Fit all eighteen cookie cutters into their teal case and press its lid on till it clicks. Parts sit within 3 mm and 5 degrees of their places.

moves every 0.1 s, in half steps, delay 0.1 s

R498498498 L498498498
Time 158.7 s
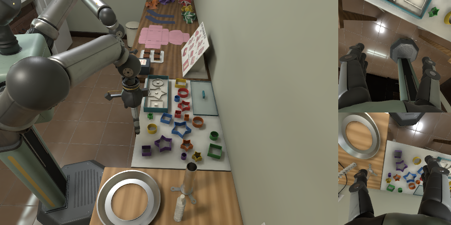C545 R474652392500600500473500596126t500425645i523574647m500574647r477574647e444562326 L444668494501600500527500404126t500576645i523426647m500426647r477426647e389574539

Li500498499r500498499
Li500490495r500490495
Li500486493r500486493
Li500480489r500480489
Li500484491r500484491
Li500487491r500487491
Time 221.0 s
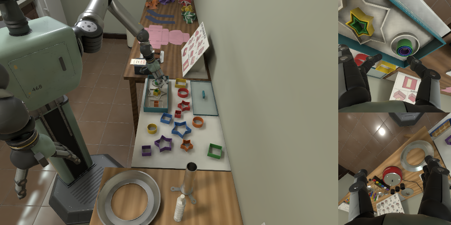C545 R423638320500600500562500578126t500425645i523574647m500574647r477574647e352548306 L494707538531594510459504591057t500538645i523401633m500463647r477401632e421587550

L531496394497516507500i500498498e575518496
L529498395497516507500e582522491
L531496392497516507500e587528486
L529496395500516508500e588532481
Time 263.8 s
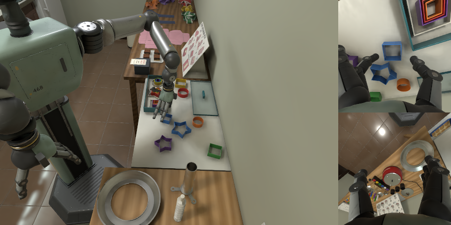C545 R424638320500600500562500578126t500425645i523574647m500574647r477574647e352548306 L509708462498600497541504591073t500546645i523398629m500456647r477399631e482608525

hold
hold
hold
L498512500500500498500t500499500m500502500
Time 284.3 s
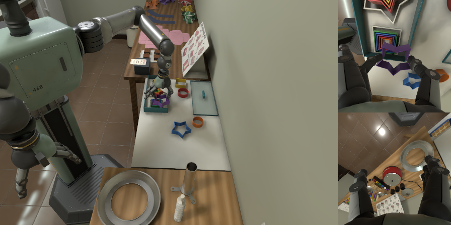C545 R424638320500600500562500578126t500425645i523574647m500574647r477574647e352548305 L500702488496600500600504504056t500539645i523403634m500466647r477408637e463607540

L470498601500482500500e419464534
L470498601502482500500
L470498591502482500500
L474500576500484500500
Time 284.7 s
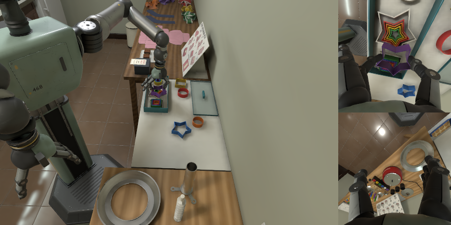C545 R424638320500600500562500578126t500425645i523574647m500574647r477574647e352548305 L494702510496600500598504517056t500539645i523403634m500466647r477408637e445600548

L480510555500484500500
L486518531500484500500
L493512516500488500500
hold
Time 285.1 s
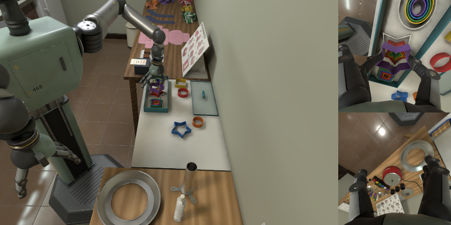C545 R424638320500600500562500578126t500425645i523574647m500574647r477574647e352548305 L490705521496600499596504529056t500539645i523403634m500466647r477408637e436597550

hold
hold
L498500498498500498500e491508504
L498506498495500497500
L496514499
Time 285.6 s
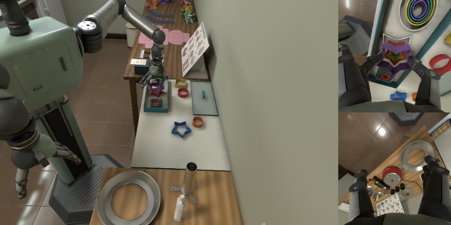C545 R424638320500600500562500578126t500425645i523574647m500574647r477574647e352548305 L490705521496600498595504530056t500539645i523403634m500466647r477408637e435598550

L496520501
L498526500
L498530498
L498526498
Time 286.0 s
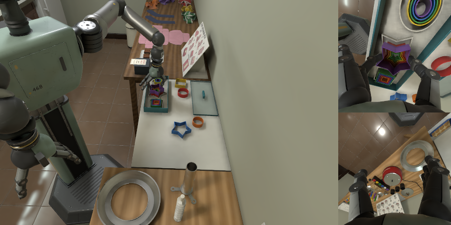C545 R424638320500600500562500578126t500425645i523574647m500574647r477574647e352548305 L490710521497600497595504530056t500539645i523403634m500466647r477408637e436599550

L498520500
L498510500
hold
hold
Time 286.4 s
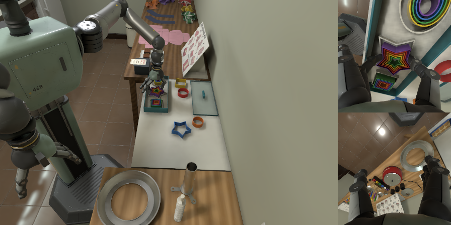C545 R424638320500600500562500578126t500425645i523574647m500574647r477574647e352548305 L490715521497600497595504530056t500539645i523403634m500466647r477408636e438600550

L496500501500498498500m500503500
L496502501t500499500m500501500
Lt500501500m500499500
hold
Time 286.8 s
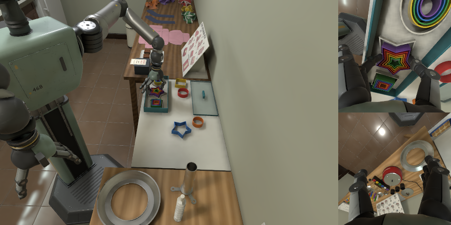C545 R424638320500600500562500578126t500425645i523574647m500574647r477574647e352548305 L490715521498600497595503531056t500539645i523403634m500465647r477408636e437600550

Lt500502500m500499500
Lm500499500
Lt500504500m500497500
L500492500t500507500i500498499m500492500r500497498
L500468500t500509500i500497497m500489500r500494496e486498503
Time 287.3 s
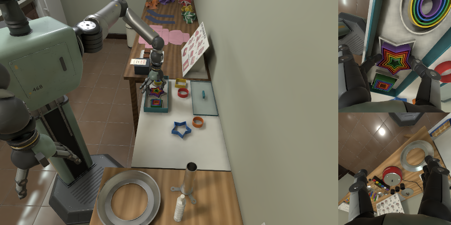C545 R424638320500600500562500578126t500425645i523574647m500574647r477574647e352548305 L490715521498600497595503531061t500542645i523403634m500463647r477407636e438600550

L497450496500498500500t500511500i500496496m500488500r500493495e478494504
L503458483498486500500t500508500r500494495
L514480465496476499500t500504500i500497498r500495496
L527494438496472499500
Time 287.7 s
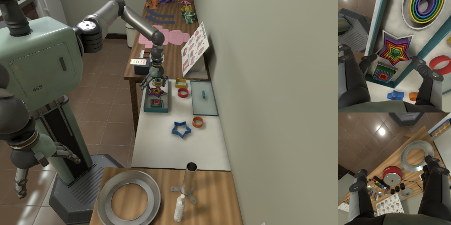C545 R423638320500600500562500578126t500425645i523574647m500574647r477574647e352548306 L491707518498600496593503537083t500551645i523403634m500451647r477400631e435600550

L539498413496470499500i500496496
L543498402498470498500i500496496e572524482
L541498403498470498500i500497497e573524476
L539496403496470499500e576518471
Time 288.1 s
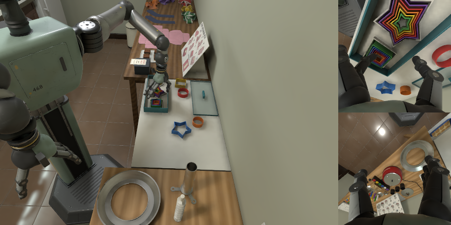C545 R424638320499600500562500578126t500425645i523574647m500574647r477574647e352548306 L500707499501600493582503557084t500551646i523399630m500450647r477398629e446603548

L537496404495470497500
L541496403497470496500
L541498403497470496500
L541498403497470496500
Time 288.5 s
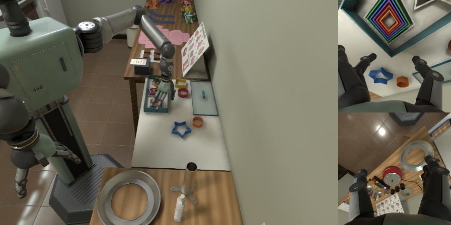C545 R423638320500600500562500578126t500425645i523574647m500574647r477574647e352548306 L510707478505599491567503574084t500552646i523398629m500450647r477398629e463606540

L541498403497468496500
L541498403497470496500
L539496405497470496500
L535496414497470496500e566500427
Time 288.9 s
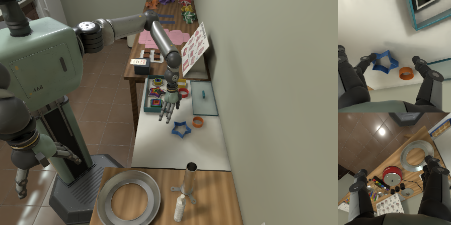C545 R424638320500600500562500578126t500425645i523574647m500574647r477574647e352548306 L520707456510599491548503587084t500552646i523398629m500450647r477398629e481608526

L529500429499470494500
L521510449499470494500
L509522470497472496500
L503514485497482496500
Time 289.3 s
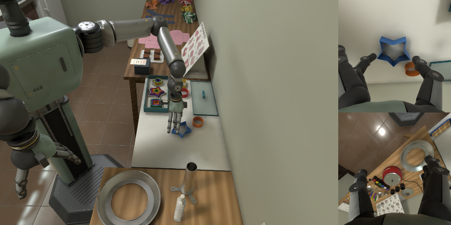C545 R424638320500600500562500578126t500425645i523574647m500574647r477574647e352548306 L526709442516599493527503596084t500552646i523398629m500450647r477398629e492608512

L499504496
hold
hold
L498512500500500498500t500499500m500501500
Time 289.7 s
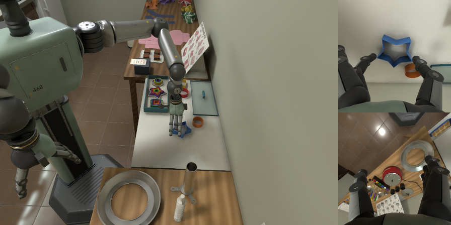C545 R424638320500600500562500578126t500425645i523574647m500574647r477574647e352548306 L526710441517598493522503597084t500552646i523398629m500450647r477398629e494609510

L498526500501500496500t500495500m500504500
L498532500
L498532498m500504500
L498518500m500504500
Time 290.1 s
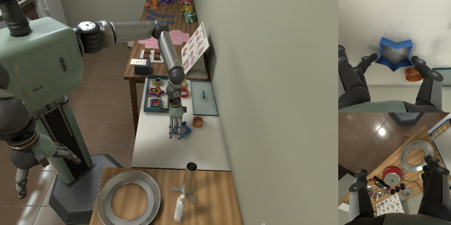C545 R424638320500600500562500578126t500425645i523574647m500574647r477574647e352548306 L526716441519598494522502597078t500548645i523398629m500453647r477398629e494611509

Lm500504500
L496498501t500498500m500504500
L496498501m500505500
Lt500497500m500505500
